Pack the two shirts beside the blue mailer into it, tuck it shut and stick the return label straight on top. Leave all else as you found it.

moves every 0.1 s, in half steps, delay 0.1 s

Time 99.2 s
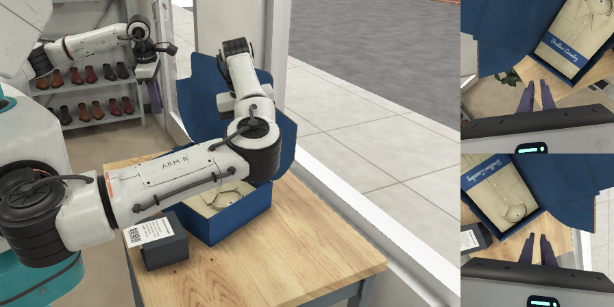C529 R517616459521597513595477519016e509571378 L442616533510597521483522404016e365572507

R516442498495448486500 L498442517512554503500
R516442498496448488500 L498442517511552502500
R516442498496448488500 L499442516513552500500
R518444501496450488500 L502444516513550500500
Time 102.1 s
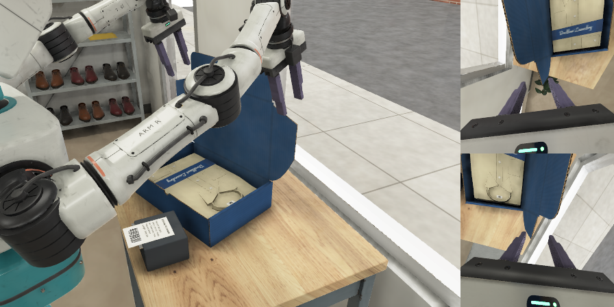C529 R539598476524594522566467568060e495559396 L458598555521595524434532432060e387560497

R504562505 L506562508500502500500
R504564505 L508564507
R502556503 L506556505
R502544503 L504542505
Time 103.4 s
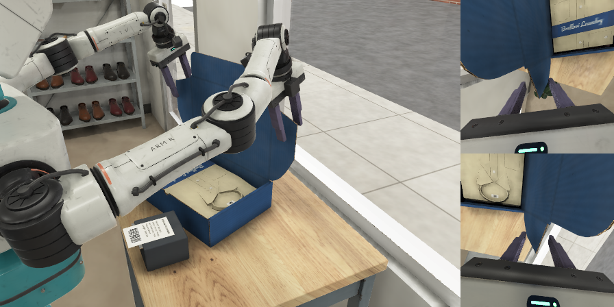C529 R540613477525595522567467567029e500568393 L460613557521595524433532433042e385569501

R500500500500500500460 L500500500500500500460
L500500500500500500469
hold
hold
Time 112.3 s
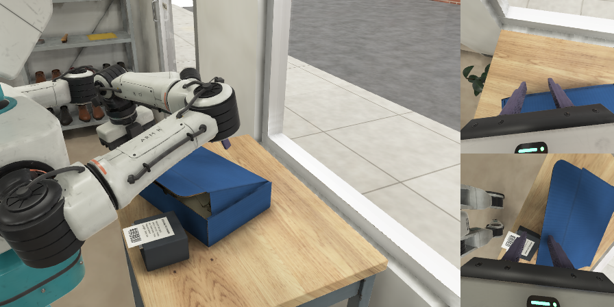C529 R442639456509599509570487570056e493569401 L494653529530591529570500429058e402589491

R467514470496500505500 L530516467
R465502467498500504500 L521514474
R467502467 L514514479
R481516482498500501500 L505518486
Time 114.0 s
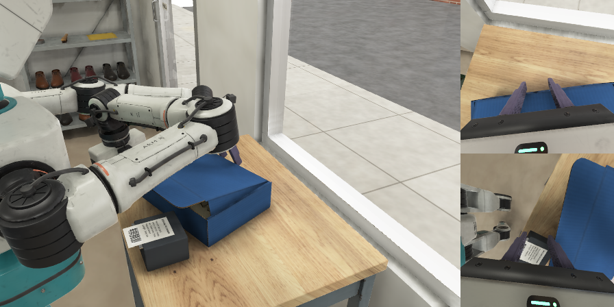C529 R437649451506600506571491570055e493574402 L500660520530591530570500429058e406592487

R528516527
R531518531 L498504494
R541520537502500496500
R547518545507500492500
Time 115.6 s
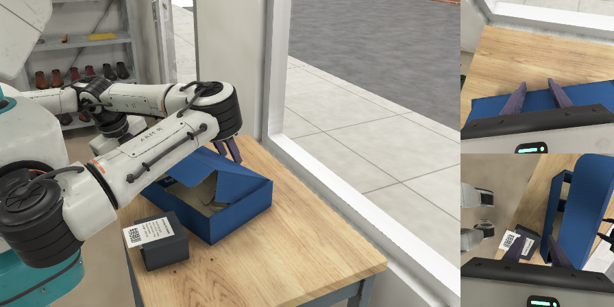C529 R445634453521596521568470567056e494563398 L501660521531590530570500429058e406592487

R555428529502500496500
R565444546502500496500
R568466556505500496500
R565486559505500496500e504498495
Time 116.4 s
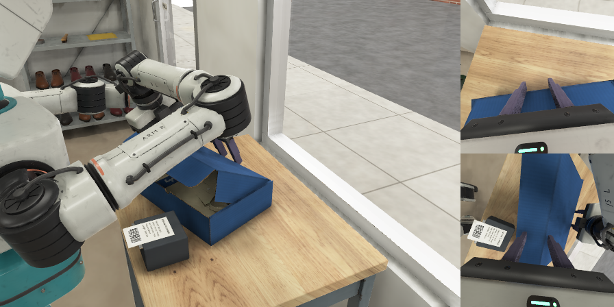C529 R465629468526593525566464566056e497563395 L501660521531590530570500429058e406592487

R520556520511500492500
R528550527510500490500
R525548523508500491500
R518548517508500491500
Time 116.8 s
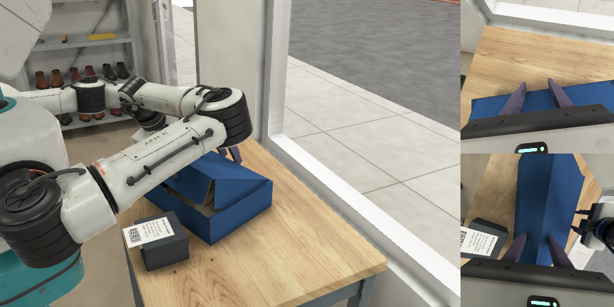C529 R469641472531589532563455563057e498568396 L501660521531590530570500429058e406592487

R506548505510500490500
R498546497512500489500
R495536494508502491500
R496526495504502495500
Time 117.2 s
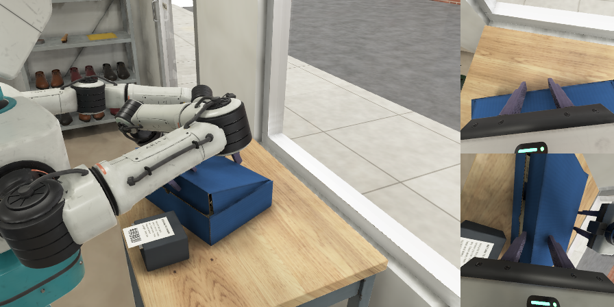C529 R468649471537585537560448560059e497573398 L501660521531590530570500429058e406592487

R498514497502500499500
hold
R499504498
hold
hold
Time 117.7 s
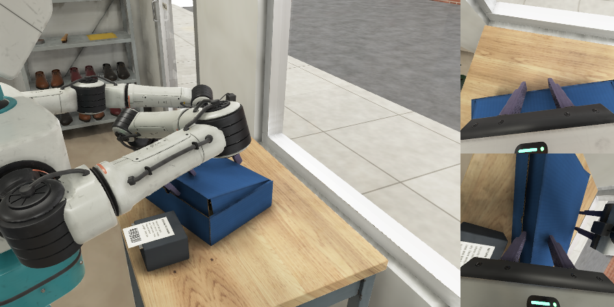C529 R468651471538584538560446560059e497573398 L501660521531590530570500429058e406592487

R495500494498500501504 L498506497500500503497
R489494488
R484480482 L498506497500500500500
R481466479
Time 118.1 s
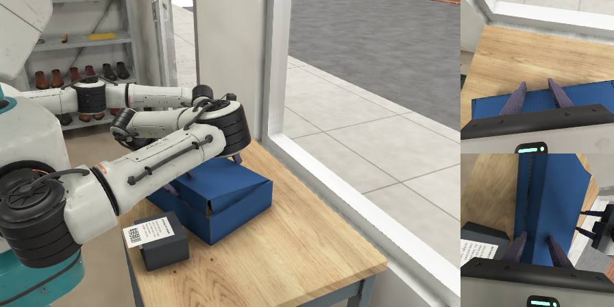C529 R466649469537585537560447560059e497572398 L501660520531590530571500429055e406592487

R486452478505504506500
R494448479511508514500 L497502500500502503500
R510448477518514524500 L496484505504508505500
R524452479523518533500 L496460511508516504500
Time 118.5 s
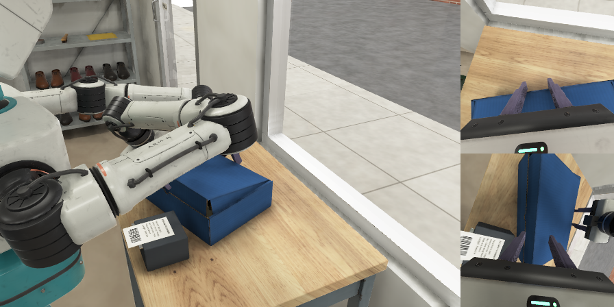C529 R465638464531585542569449552063e503569389 L500659521530590530569501427055e406591487

R546472491523518540500e560518394 L482438516514526505500
R562498503520518543500 L464432515519532508500
R576516515520518543500 L437440510521530511500
R580526517517518542500 L416450501521528511500e411458555
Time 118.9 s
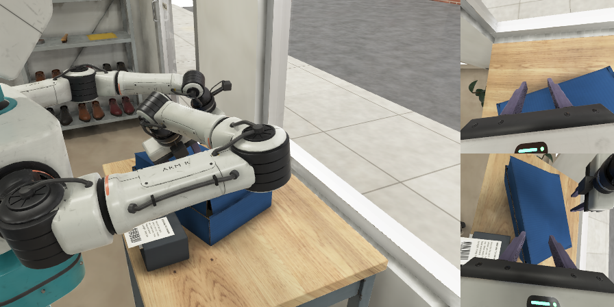C529 R477636464511584553588467534063e514576367 L493645523532588536552515416055e396584496

R568540501513518543500 L406454496521528511500
R547550489510516543500 L405456494520526513500
R525560481507510535500 L408458495520526513500
R511564479501506524500 L413460488520528510500
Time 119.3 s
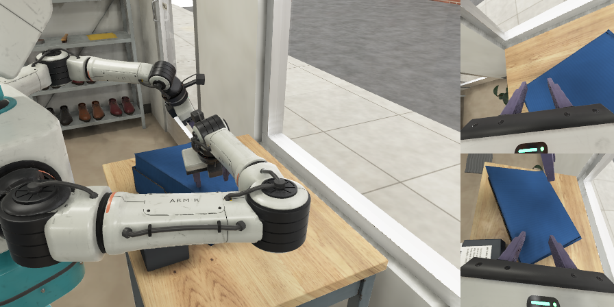C529 R488648462490580560598497521063e517587351 L470634522535583544529535411055e375576505

R504562485498500511500 L433476468521532511500
R500552493 L458496441521538511500
R499536496 L481514419521542511500
R500524497 L493522405520544510500
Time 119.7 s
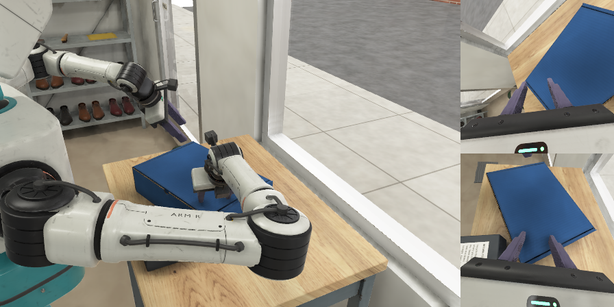C529 R489656461487579560598500522063e516593348 L462633511541579546504549413055e365574507

L498526398520546510500
L498528398522546509500e522496496
L498528398522546509500
L498526398520546510500
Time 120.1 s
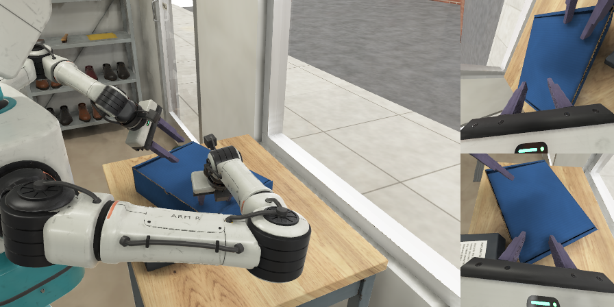C529 R489657461487579560598499522063e516593348 L462639488552574543472562427055e370574506

L498526398520544510500
L498528398522544509500
L497528397520546507500
R499510498497500502500 L498526401519546508500e557500476
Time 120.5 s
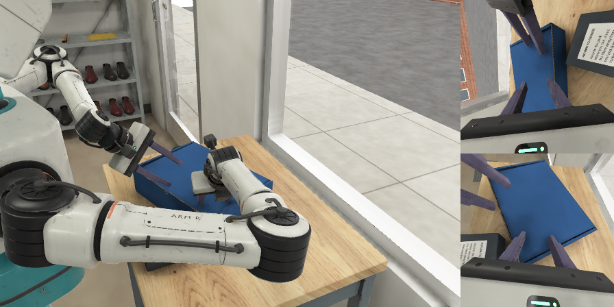C529 R489657461487579560598499522063e516593348 L461645463562571534444570456055e381576503

L498520418516536508500e555496476
L499516443512526506500e543498477
L500510470505514504500
hold
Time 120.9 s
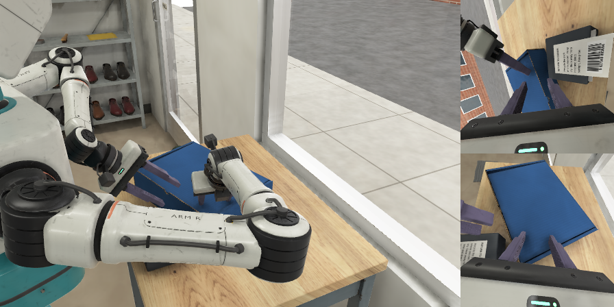C529 R489657461487579560598499522063e516593348 L460648453564570530436571471055e391575499

hold
hold
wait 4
R500510500
R503510500 B498500500
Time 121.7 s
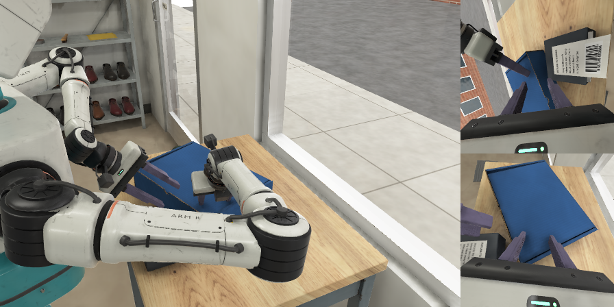C529 R489657461487579560598499522063e516593348 L460648453564571529436571471055e390575499

R505510504 B497500500
R508510507 L501500502 B495500500
R509510508 B494500500
R511510512 B492500500
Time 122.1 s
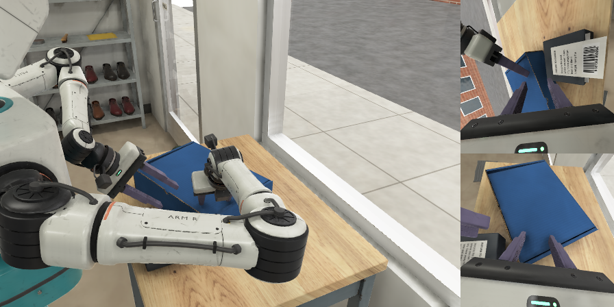C529 R489657461487579560597499522062e515593348 L459648451564571529436571471055e389575498

R514510515 B490500500
R516510515e500492517 B489500500
R518510517e500492517 B488500500
R519510518e499500518 B487500500
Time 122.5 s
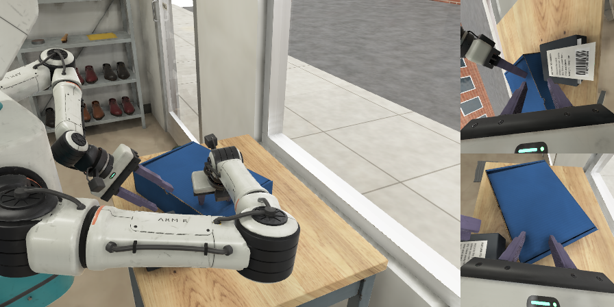C529 R489657461487579560597499522062e512592347 L456648448564571529436571471055e386575494

R520510520e497506520 B486500500
R521510521 B485500500
R523510523 B485500500
R523510523 B484500500
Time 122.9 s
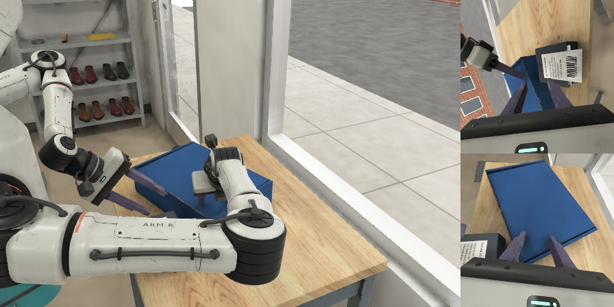C529 R489657461487579560597500522062e507593347 L451648443564571529436571471055e381575490

R525510523 B484500500
R525510523 B484500500
R524510525 B484500500
R524510525 B484500500
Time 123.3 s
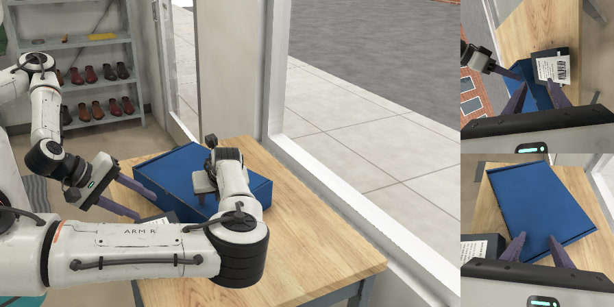C529 R489657461487579559597500522062e501593346 L446648438564571529436571471055e376575485

R523510523 B484500500
R523510523 B485500500
R521510521 B486500500
R520510520 B486500500
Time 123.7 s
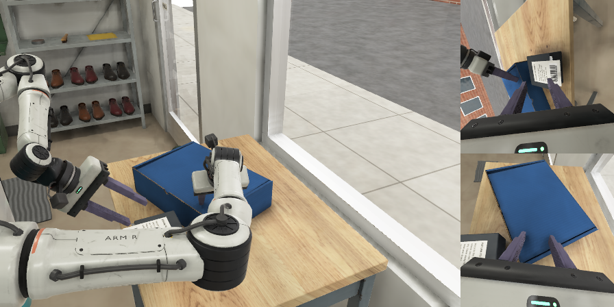C529 R489657461487579559597500522062e495594346 L441648433564571529436571471055e372575480

R519510518 B487500500
R518510517 B489500500
R515510514 B490500500
R512510513 B491500499
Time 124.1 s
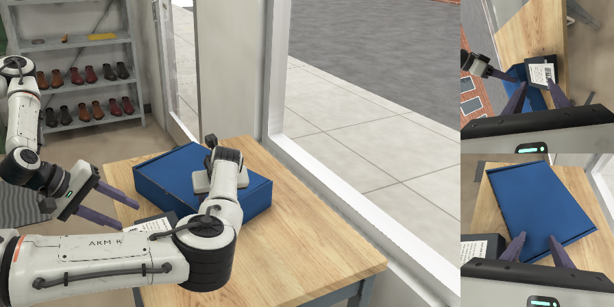C529 R489657461487579560597500522062e490595346 L438648430564571529436571471055e368575476

R510510510 B493500499
R509510506 B495500500
R508510504 B496500500
hold
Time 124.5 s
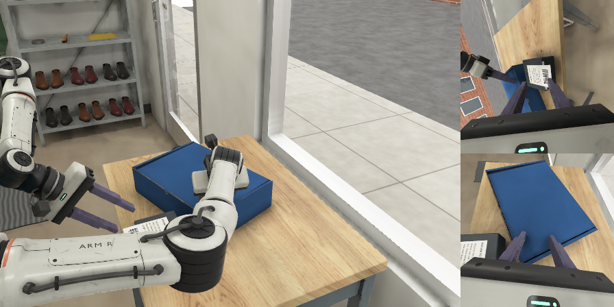C529 R489657461487579560597500522062e488595346 L436648428564571529436571471055e366575474

R503510500
hold
hold
R501502502500500500500 L501512502
L504524502
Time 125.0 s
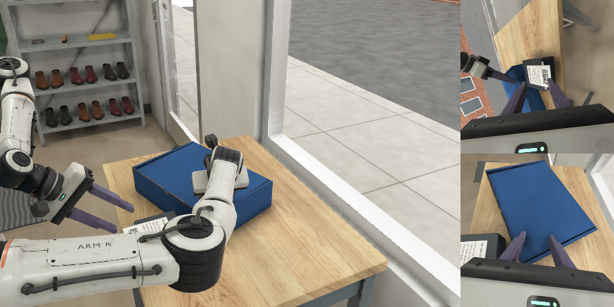C529 R489657461487579560598499522063e488595346 L436648428564571529436571471055e366576474

L507536502
L507544502
L509540506
L511530504500500500500
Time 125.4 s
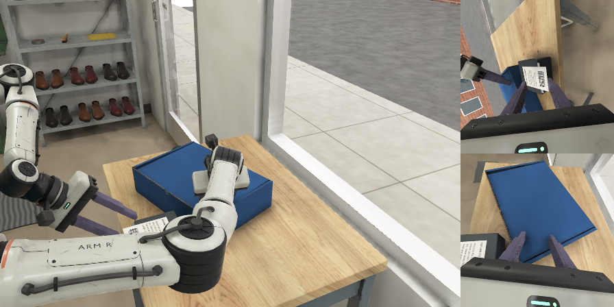C529 R489657461487579560598499522063e488595346 L438656429564571529436571471055e368582474

L511520504
L508512504
L505506504
L503502500
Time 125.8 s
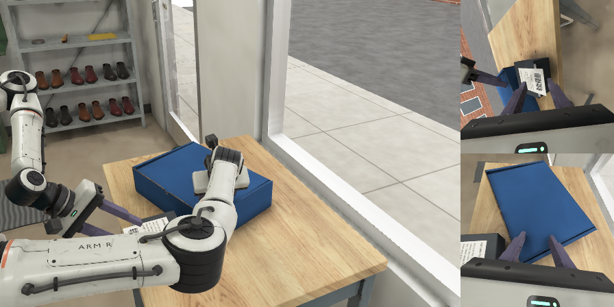C529 R489657461487579560598499522063e488595346 L440660430564571529436571471055e368584474

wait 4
L500500500500500500460
L500500500500500500460
L500500500500500500460
hold
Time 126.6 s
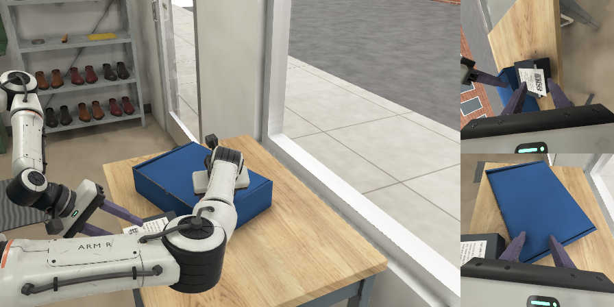C529 R489657461487579560598499522063e488595346 L440660430564571529436571471054e368584473

L501502502500500500460
L508498504500500497477
L504502502500500500500
hold
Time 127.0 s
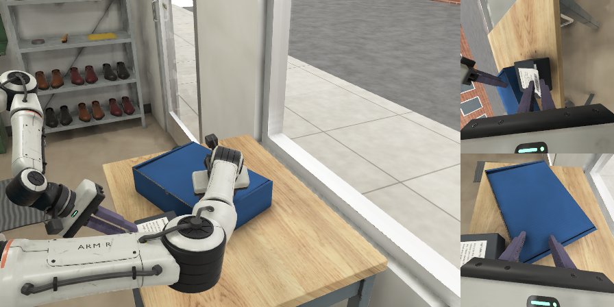C529 R489657461487579560598499522063e488595346 L441658430566569530437572471000e368584474

hold
L493510498
hold
hold
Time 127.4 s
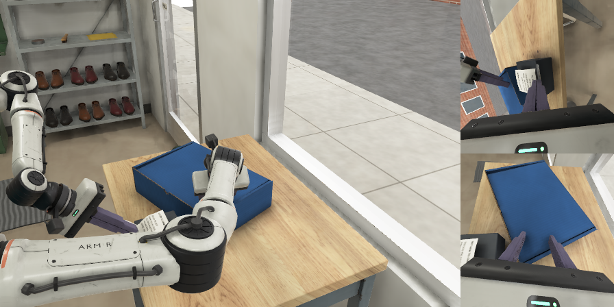C529 R489657461487579560598499522063e488595346 L441658430566569530437572471000e368584473

hold
hold
L493502498
L490488497498500504500
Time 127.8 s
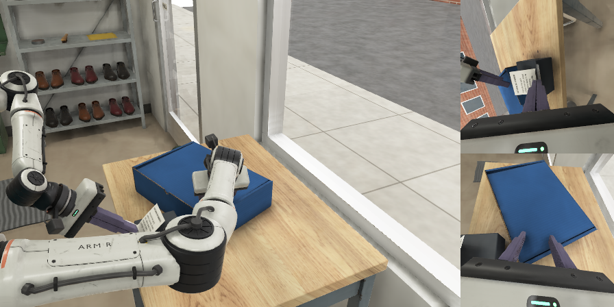C529 R489657461487579560598499522063e488595346 L441658430566569530437572471000e368583474

L490464497500500500500e497470500
L494436499
L498422501500498497500
L506416511502494496500
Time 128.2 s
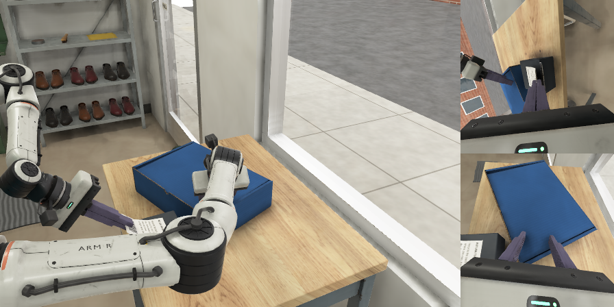C529 R489657461487579560598499522063e488596346 L439646429566569530437572471000e366575474

L516428531504486495500
L528448554505476494500
L536464571505468494500e511480492
L540470575505466494500
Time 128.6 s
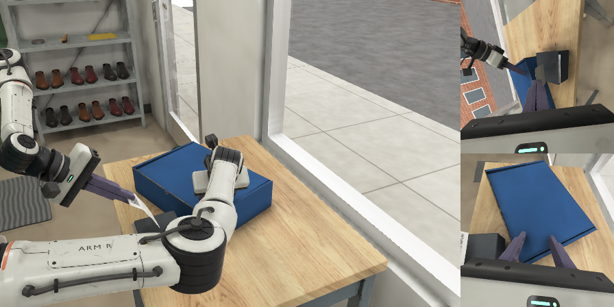C529 R489657461487579560598499522063e488595346 L443635438564566540444575465000e366568473

L542474581505470494500
L540484585505478494500
L540494593505486494500
L540504595504494495500
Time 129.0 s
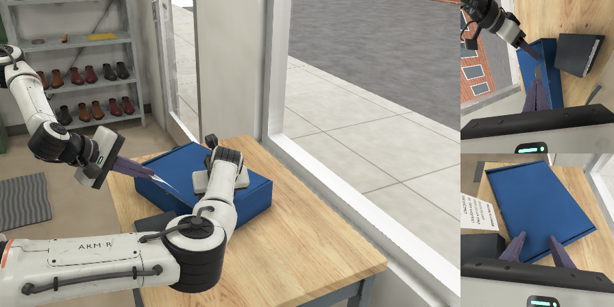C529 R489657461487579560598499522063e488595346 L453630458557561556456579457000e365568474

L543510596
L550512593503500498500e483508510
L556516588e501512502
L563516583502502499500e509516498
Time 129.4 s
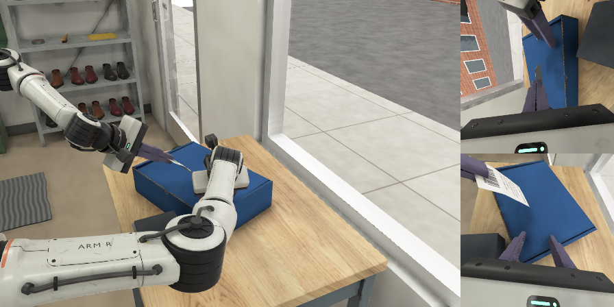C529 R489657461487579560598499522063e488595346 L464632479557559557458581458000e363571475

L557516572e516520495
L544512555e514514495
L528508534
hold
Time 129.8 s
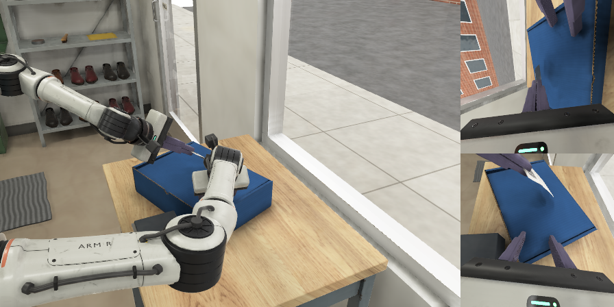C529 R489657461487579560598499522063e488595346 L473635491557559557458581458000e366574474

hold
hold
hold
L501502502
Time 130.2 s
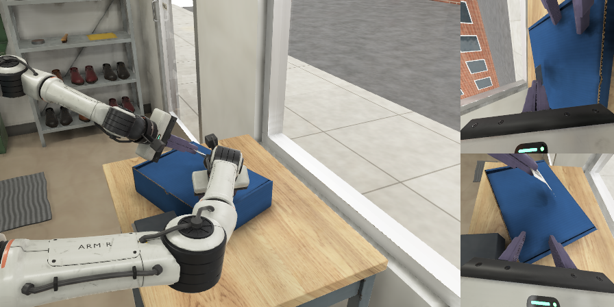C529 R489657461487579560598499522063e488595346 L474635492557559557458581459000e366574474

L501504502
L500510500
R498506501 L500520497
R498508501 L499532496
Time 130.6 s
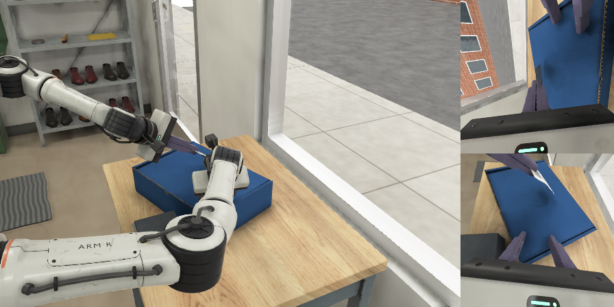C529 R489657461487579560598499522063e488595346 L474637491557559557458581459000e366576474

R498512501 L498540497
L494544495
R498514501 L490544490
L489544488
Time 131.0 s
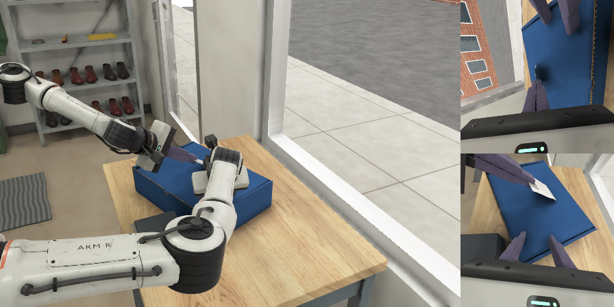C529 R489657461488579560598499522063e488595346 L472645490558559557458581459000e367581474

L488542491
L490536493
L494526495
hold
